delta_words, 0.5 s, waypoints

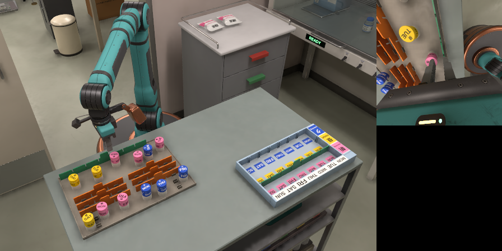R -313 895 928, 1 100 0, -52 0 85, 20. Base. Camera 1869, -1 65 76, 100 2 0

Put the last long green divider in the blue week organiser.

R left 24 down 10 tipleft 1 B500500500
